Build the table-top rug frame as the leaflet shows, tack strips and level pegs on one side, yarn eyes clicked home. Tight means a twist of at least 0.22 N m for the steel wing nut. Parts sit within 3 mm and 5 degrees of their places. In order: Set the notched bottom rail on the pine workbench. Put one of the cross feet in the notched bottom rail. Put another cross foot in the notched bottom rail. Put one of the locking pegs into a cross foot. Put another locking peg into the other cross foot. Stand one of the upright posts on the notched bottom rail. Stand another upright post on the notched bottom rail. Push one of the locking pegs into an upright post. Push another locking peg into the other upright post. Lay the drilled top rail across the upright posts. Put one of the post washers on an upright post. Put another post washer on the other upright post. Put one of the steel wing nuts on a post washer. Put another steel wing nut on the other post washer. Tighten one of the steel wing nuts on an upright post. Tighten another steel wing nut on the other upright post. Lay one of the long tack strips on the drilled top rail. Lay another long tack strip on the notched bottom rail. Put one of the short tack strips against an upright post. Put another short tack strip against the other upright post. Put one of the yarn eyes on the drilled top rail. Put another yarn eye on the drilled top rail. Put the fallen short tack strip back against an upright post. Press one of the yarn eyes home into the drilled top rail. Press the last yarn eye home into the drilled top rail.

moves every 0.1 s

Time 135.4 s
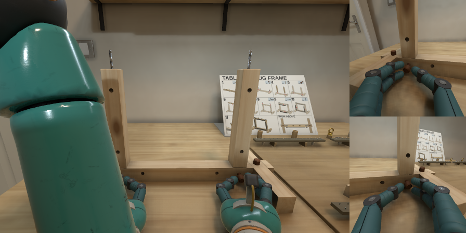C515 R540559328531511594595490470014t500484645i512515647m488515647e567555212 L470559326467511594594511531015t500516646i512484647m488485646e465483287 E500515

R492495501 L507495501
R495497505t500499500 L504497504
R499499506 L501499506
R500500507 L500500507
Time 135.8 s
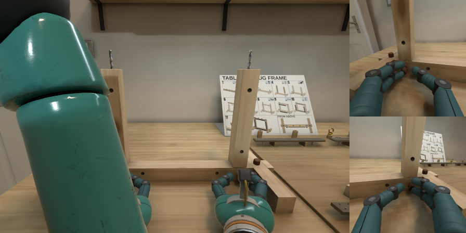C515 R538557329531511594595490470015t500483645i512516647m488515647e565555213 L472558327467511594594511531015t500516646i512484647m488485646e466482287 E500515

R500500507 L500500507
R500500505 L499500506
R500500504e503499506 L499500504
Re503500505 L500500502
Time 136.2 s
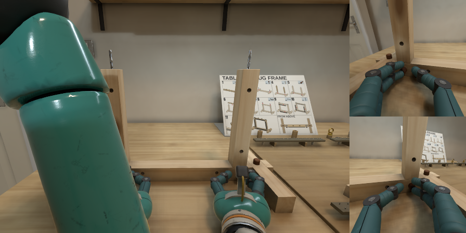C515 R538558331531511594595490470016t500483645i512516647m488516647e565555216 L472558329467511594594511531015t500516646i512484647m488485646e465482287 E500515

Rm500500499
hold
hold
hold
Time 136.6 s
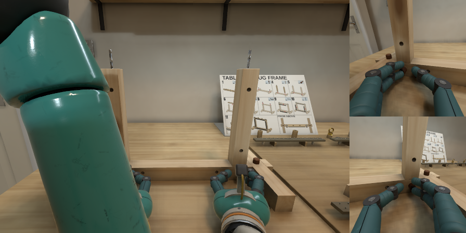C515 R538557331531511594595490470015t500483645i512516647m488515646e565554216 L472557329467511594594511531015t500516646i512484647m488485646e465481287 E500515

hold
hold
hold
R500498494t500496500i500504499m500504500 L500498495
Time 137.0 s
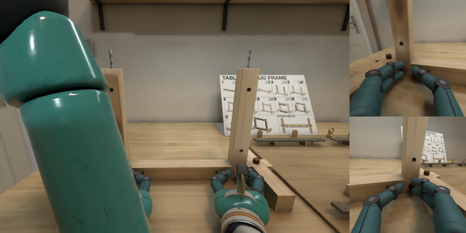C515 R538557331531511594595490470016t500483645i512516647m488515646e565554216 L472557329467511594594511531015t500516646i512484647m488485646e465481287 E500515

R500495488t500488500i500512499m500512500 L500495488
R500486482t500485500i500516500m500516501 L500486482
R503476479499499499500t500488500 L500477479500499499500
R513472481493496493500m500507500e518499487 L498475481500494491500
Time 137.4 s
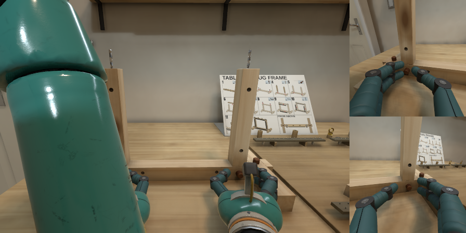C515 R538553325530511595595490471040t500471645i512528646m488527647e566555210 L472553324467512594594511531015t500516646i512484647m488485646e466477288 E500515

R523475487486491486500e533496496 L495478485500488482500
R530480495481487481500i500501500e547492509 L492486493501483476500
R534487501478485478500e555485521 L491494499501481472500
R535490504477485476500e558478530 L490497502502480471500e478489504
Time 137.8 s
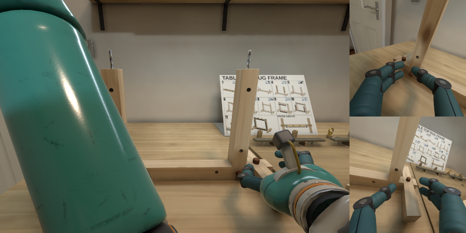C515 R550543321519530594591460495048t500467645i512532647m488532646e585551213 L468546318453526584583480552015t500516646i512484647m488485646e455471291 E500515

R534491504478485476500e556472533 L490496502503479472500e486482502
R534494503477485476500e551467533 L490498501504478473500e485484502
R535493504477485476500e546462533 L490497501505477474500e479488502
R535493505476486476500e541459532 L490496502505476475500e480486500
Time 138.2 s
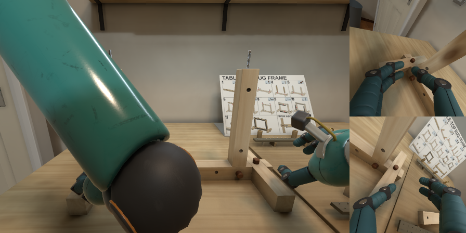C515 R565540322513554583568434532048t500467645i512532647m488532646e608537227 L464544319441543568546449572015t500516646i512484647m488485646e448465291 E500515

R535495504476486476500e535457530 L489497502505475475500e478488500
R536496504475486478500 L489497502507474476500e474493500
R538498504473486479500 L489498501507474477500
R539497505473486480500 L489497501507474479500
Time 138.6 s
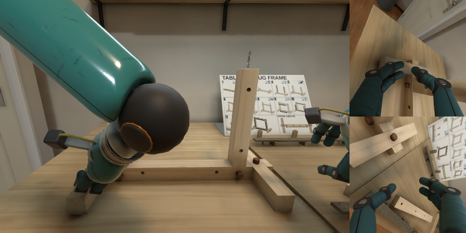C515 R581538323520576562534435568048t500467645i512532647m488532646e621519239 L459544319437561549495434575015t500516646i512484647m488485646e437461291 E500515

R541498506472486482500 L489497502507473480500
R546502506470487485500 L489498502507472481500
R551503506469487488500 L489497502508471481500
R555505506469486495500 L489497501508470483500
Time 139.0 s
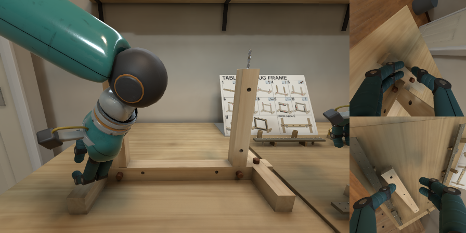C515 R601539325529591531504467594048t500467645i512532647m488532646e625503248 L454542319441575530447436555015t500516646i512484647m488485646e425462289 E500515

R559507506471486502500 L489498501508470484500
R559511506478487509500 L489498501508471485500
R557513505485487514500 L490498501507472486500e479498493
R550513504491488516500 L490498501507472487500
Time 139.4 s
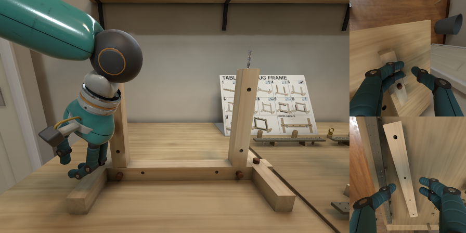C515 R623543327518598505488497599048t500467645i512532647m488532646e626495252 L450542319448584516419446522015t500516646i512484647m488485646e415462287 E500515

R543512503496490515500 L489497501507470488500
R527509502499494510500 L488498501507469488500
R511504500500498504500 L488498501508468488500
L488498500507467488500
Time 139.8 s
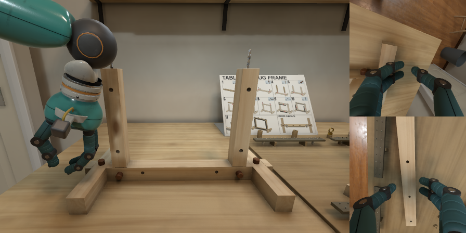C515 R637547328498600500476499597048t500467645i512532647m488532646e625493255 L445541320462593503411465470015t500516646i512484647m488485646e405463283 E500515

L488498500507467489500
L488498500506467490500
L489498500506467490500
L488498500506467490500
